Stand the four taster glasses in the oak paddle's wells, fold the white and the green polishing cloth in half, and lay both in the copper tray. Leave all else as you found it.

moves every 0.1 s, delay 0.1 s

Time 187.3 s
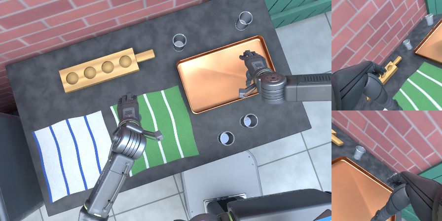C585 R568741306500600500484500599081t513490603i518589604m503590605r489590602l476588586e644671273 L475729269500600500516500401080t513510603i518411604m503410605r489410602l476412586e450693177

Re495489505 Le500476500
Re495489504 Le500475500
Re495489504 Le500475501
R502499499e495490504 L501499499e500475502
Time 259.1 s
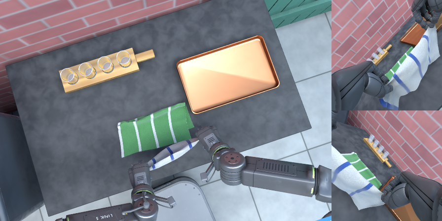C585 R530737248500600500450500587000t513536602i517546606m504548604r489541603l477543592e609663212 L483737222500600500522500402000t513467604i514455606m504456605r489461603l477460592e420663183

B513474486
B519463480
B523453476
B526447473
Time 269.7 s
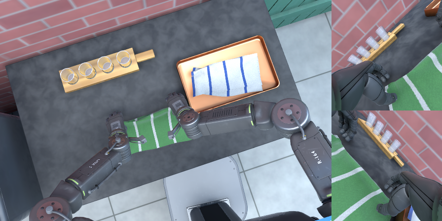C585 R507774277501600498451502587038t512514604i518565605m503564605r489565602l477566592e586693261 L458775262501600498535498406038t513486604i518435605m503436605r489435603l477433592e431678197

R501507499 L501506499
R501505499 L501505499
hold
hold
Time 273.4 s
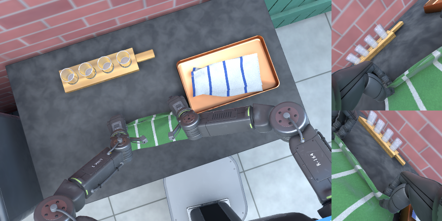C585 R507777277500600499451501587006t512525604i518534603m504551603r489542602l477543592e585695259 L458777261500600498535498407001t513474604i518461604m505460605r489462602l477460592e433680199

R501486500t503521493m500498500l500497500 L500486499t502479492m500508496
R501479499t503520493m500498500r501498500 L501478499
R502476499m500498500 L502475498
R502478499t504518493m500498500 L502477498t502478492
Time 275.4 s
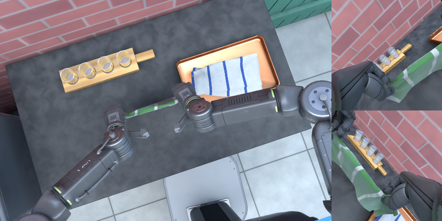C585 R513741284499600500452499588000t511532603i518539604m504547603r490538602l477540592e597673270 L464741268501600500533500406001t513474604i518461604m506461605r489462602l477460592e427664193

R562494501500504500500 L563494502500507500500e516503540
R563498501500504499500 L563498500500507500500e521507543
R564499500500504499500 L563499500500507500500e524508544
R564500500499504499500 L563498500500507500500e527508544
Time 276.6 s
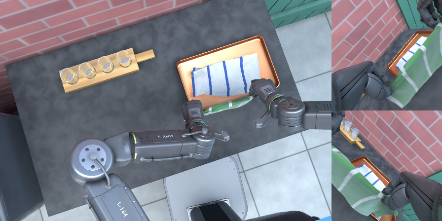C585 R575737286499600500465500594000t511532603i518539605m504547603r490538602l477540592e654664253 L526737270500600500510500400000t514474604i518461604m506461605r489462602l477460592e460662236

R547498499 L547498500500506500500e546494520
R535499499500502499500 L535498500
R519499499 L519499499
L508499499500501499500
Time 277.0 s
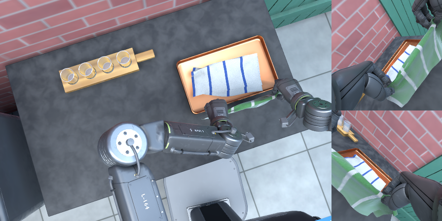C585 R593736286499600500468500595000t511532603i518539605m504547603r490538602l477540592e666662240 L544736271500600500503500400000t514474604i518461604m506461605r489462602l477460592e476659244

hold
hold
R500499499
hold
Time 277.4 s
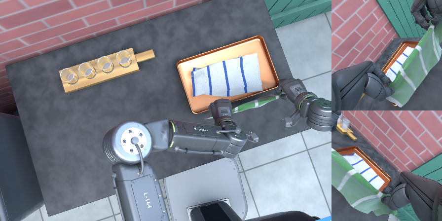C585 R595737286500600500468500595000t511532603i518539605m504547603r490538602l477540592e667662238 L546736271500600500502500400000t514474604i518461604m506461605r489462602l477460592e478659245

hold
hold
R498499498 L497500498
hold
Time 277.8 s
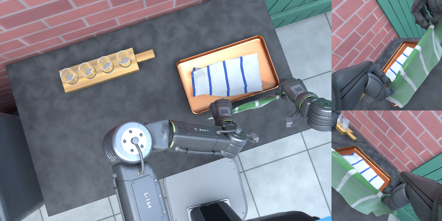C585 R595736286500600500468500595000t511532603i518539605m504547603r490538602l477540592e667662238 L546736271500600500502500400000t514474604i518461604m506461605r489462602l477460592e478659245

R498499498
hold
hold
hold
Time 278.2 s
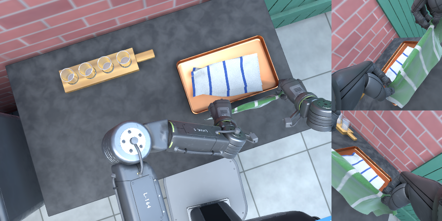C585 R595736286500600500468500595000t511532603i518539605m504547603r490538602l477540592e667662238 L546736270501600500502500400000t514474604i518461604m506461605r489462602l477460592e477659245

hold
R497507506 L497507505
R495514513 L495515513500500501500
R491524524500499500500 L492524523500499501500
R489529532 L490530531
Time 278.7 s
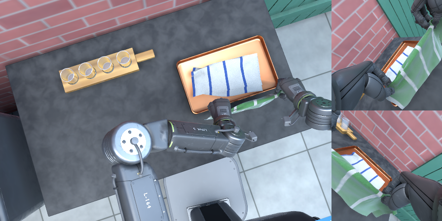C585 R594738288500600500468500595000t511532603i518539605m504547603r490538602l477540592e666663240 L545738272500600500502500400000t514474604i518461604m506461605r489462602l477460592e477660245

R487530538 L487531537e498525497
R486528540 L486529540e495532494
R484526542 L484526542e496534493
R483525543 L483525542
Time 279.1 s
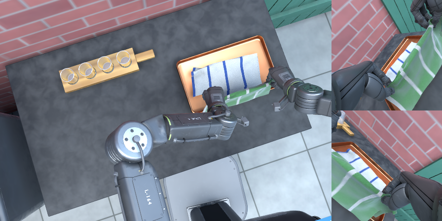C585 R591748300500600499467500595000t511532603i518539605m504547603r490538602l477540592e658667249 L542749284499600499503499400000t514474604i518461604m506461605r489462602l477460592e477668244

R483525543 L483525543
R484525543 L484526543
R485527542 L485527542
R485529540 L485529540e523520501
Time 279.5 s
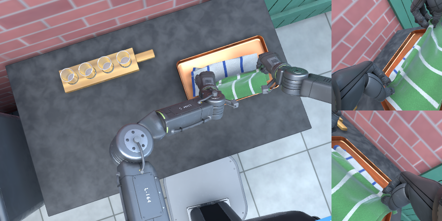C585 R585757315500600499467501594000t511532603i518539605m504547603r490538602l477540592e646671258 L536758299499600499503499400000t514474604i518461604m506461605r489462602l477460592e479677243

R487529535 L487529534e526520500
R488527529 L489527529
R491522522 L492522521
R494517515 L494516514
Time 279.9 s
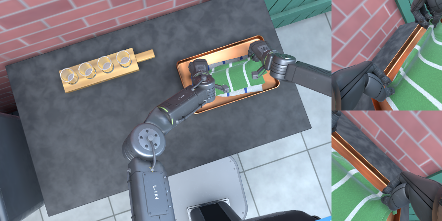C585 R581768327500600499467501594000t511532603i518539605m504547603r490538602l477540592e632677264 L532768311499600499503499400000t514474604i518461604m506461605r489462602l477460592e487683243

R497509508 L496509507
hold
L499501500
hold
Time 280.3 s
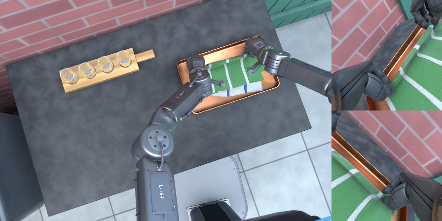C585 R580772332500600500467500595000t511532603i518539605m504547603r490538602l477540592e625681265 L530772316500600500503500400000t514474604i518461604m506461605r489462602l477460592e491687242

hold
hold
Rt504517493
Rt504512495i498493496m500502500r499504501l499504501 Lt501484494i499507497m498503498r500496501l498496501
Rt502496500i500510502m500512502r498518502l497515502 L499498498t500499499i501488502m497489501r498483502l496485502
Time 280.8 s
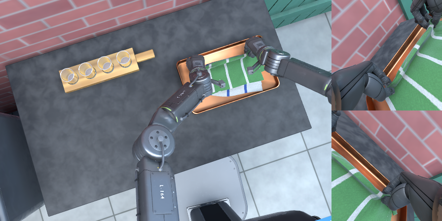C585 R580772332500600500467500595000t511532603i518539605m504547603r490539602l477540592e625681265 L530772316500600500503500400000t514474604i518461604m506461605r489462602l477460592e491687242

Rt502481502i501528502m500516502r499524501l499526501 Lt499513500i500476502m498474501r499472501l499474501
Rt503476502i500525501m500519501r500523500l502527499 Lt499518501i500473501m499474501r500471500l501473499
Rm500513500r501514499l503519498 Lt499518501i499481499m499483499r501483498
Rt500490500i499510498r501508499 Lt500509501i499488499m499490499r502493498
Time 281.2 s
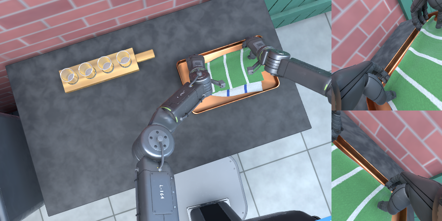C585 R580772332500600500467500595036t513515605i518563606m504564605r489563604l476566593e625681265 L530772316499600500503500400035t513485604i518438606m504437607r488434604l475434593e491687242

Ri500505499r501506499 Lt500503500l501497499
Rt500499500 Li500497500
Ll501499500
hold
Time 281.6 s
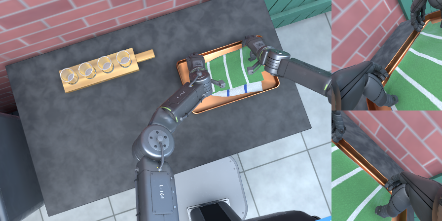C585 R580772332500600500467500595048t513509604i518569605m504569605r490570602l477571592e625681265 L530772316500600500503500400047t513491605i517431606m503431606r490430602l477429592e491687242

hold
R499498498 L500498498
R499493498 L500493498
R499487498 L499487498
R500478498 L499478498
R500470496 L500469496
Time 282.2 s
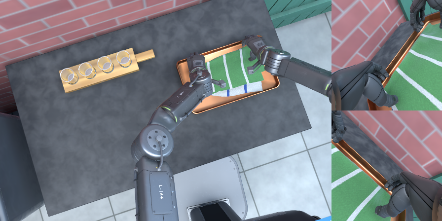C585 R579771332500600500467500595048t513509604i518569605m504569605r490570602l477571592e626680265 L531770316499600500503500400047t513491605i518431606m503431606r490430602l477428592e490686242

R504463487 L504462487e480473505
R510460475e533471493 L509460473e477471504
R515464464 L514465461e477474501
R517471458 L517471455e482480500
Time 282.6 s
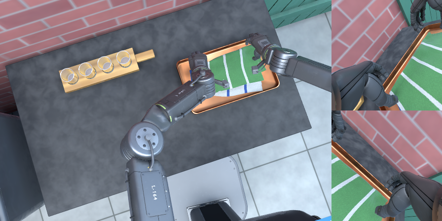C585 R581760329500600500468500595048t513509604i518569605m504569605r490570602l477571592e634672264 L532759313500600500503500400047t513491605i518431606m503430606r490430602l477428592e483678244

R516480461 L515480460
R512486470 L511487468
R507492481 L507492480499499499500
R503496490
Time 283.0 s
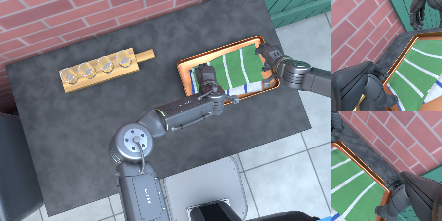C585 R586752316500600501468499595048t513509604i518569605m504569605r490570602l477571592e646667258 L537751299499600501503501400047t513491605i518431606m503430606r490430602l477428592e478673244

hold
L499500498500500500500
hold
hold
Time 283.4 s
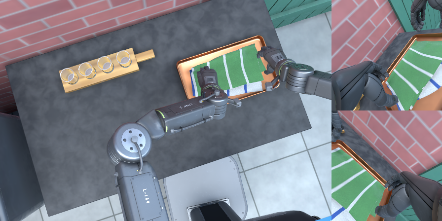C585 R587751314500600500468500595048t513509604i518569605m504569605r490570602l477571592e648666257 L538751297500600500504500400047t513491605i518431606m503430606r490430602l477428592e477672243

R501503498503498501500
R502508497506497502500
R504514495510495504500
R503518493512494506500e517544475
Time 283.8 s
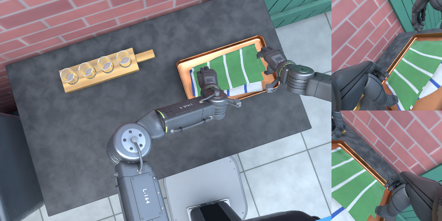C585 R588752314498600504465496594048t513509604i518569605m504569605r490570602l477571592e649667256 L538751297500600500504500400047t513491605i518431606m503430606r490430602l477428592e477673243

R496518492512493507500e518565462
R503515494512495505500e517575450
R506511497511496504500e509573446
R511510499510498503500e501568445
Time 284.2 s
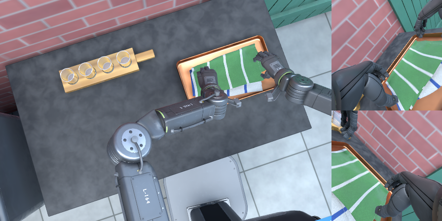C585 R587758313491598516459481589048t513509604i518569605m504569605r490570602l477571592e655685246 L538751297500600500504500400047t513491605i518431606m503430606r490430602l477428592e477673243

R514516498510498503500e493561447
R515524497511498503500e488553451
R513529496510498503500e485542462
R508530496e484530476
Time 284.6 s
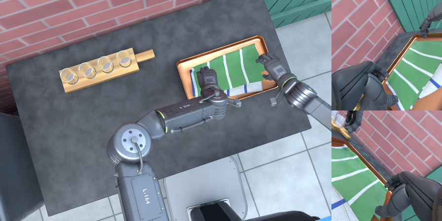C585 R590764313486595527457470585048t513509604i518569605m504569605r490570602l477571592e654705228 L538751297500600500504500400047t513491605i518431606m503430606r490430602l477428592e477673243

R504526497
R501520498
R500512499
R499506498
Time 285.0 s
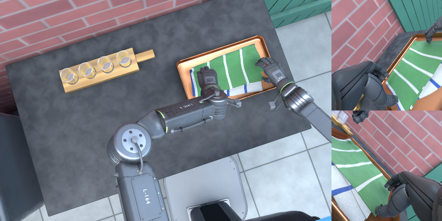C585 R592772312485594531457466583048t513509604i518569605m504569605r490570602l477571592e650713222 L538751297500600500504500400047t513491605i518431606m503430606r490430602l477428592e477673243

hold
hold
hold
hold
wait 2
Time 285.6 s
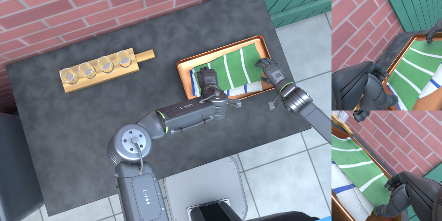C585 R592773312485594530457466584047t512510604i518569605m504569605r490570602l477571592e649714222 L538751297500600500504500400047t513491605i518431606m503430606r490430602l477428592e477673243

Rt501498500
R500500499
R500500501
R501500503
R502500505
R503500507
R504499510
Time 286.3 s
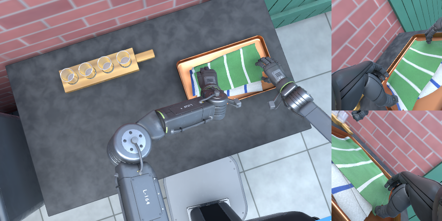C585 R593773313485594530457466584048t514508604i518569605m504569605r490570602l477571592e649713223 L538751297500600500504500400047t513491605i518431606m503430606r490430602l477428592e477673243

R505499511t499499501
R505498509t498499501
R503498507
R502499504t498500500
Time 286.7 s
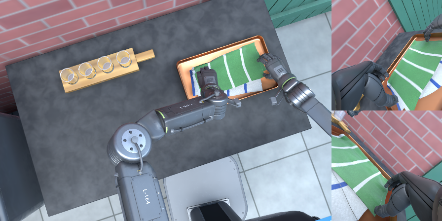C585 R594773316485594530457466584049t514508605i518569605m504569605r490570602l477571592e649712226 L538751297500600500504500400047t513491605i518431606m503430606r490430602l477428592e477673243

R501499502t498500500
Rt498501499
hold
hold
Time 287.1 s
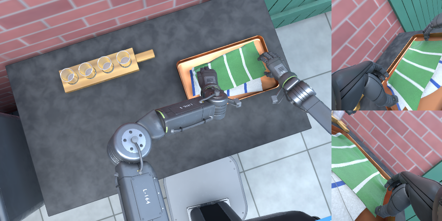C585 R595773317485594530457466584048t512508605i518569605m504569605r490570602l477571592e649711227 L538751297500600500504500400047t513491605i518431606m503430606r490430602l477428592e477673243

Rt500501500
R499495499t501500500
R499489499
R499477498
R498465496
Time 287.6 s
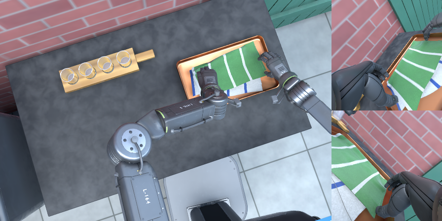C585 R595771318485594530457466584048t512509604i518569605m504569605r490570602l477571592e650711227 L538751297500600500504500400047t513491605i518431606m503430606r490430602l477428592e477673243

R496456493497502499500
R493454489492504497500
R492459486489505495500
R492469486489504495500
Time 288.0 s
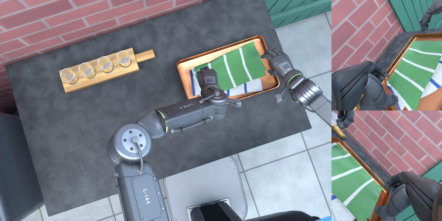C585 R594759316487595528458469585048t512509604i518569605m504569605r490570602l477571592e655706227 L538751297500600500504500400047t513491605i518431606m503430606r490430602l477428592e477673243

R494481489492503497500
R496490493
hold
hold
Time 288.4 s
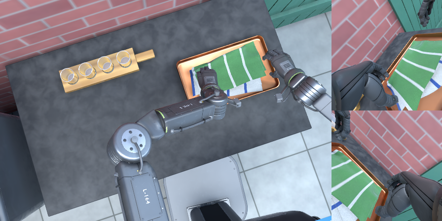C585 R592751312492598518461480590048t512509604i518569605m504569605r490570602l477571592e657702229 L538751297500600500504500400047t513491605i518431606m503430606r490430602l477428592e477673243

hold
hold
hold
hold
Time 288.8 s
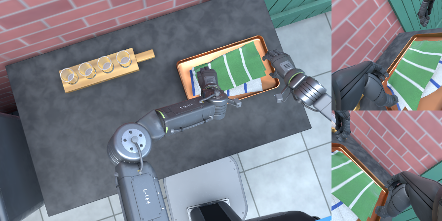C585 R592751312492598518461480590048t512509604i518569605m504569605r490570602l477571592e657702229 L538751297500600500504500400047t513491605i518431606m503430606r490430602l477428592e477673243

hold
hold
hold
hold
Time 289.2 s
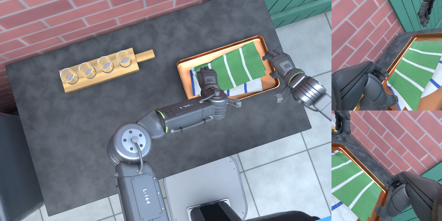C585 R592751312492598518461480590048t512509604i518569605m504569605r490570602l477571592e657702229 L538751297500600500504500400047t513491605i518431606m503430606r490430602l477428592e477673243

done
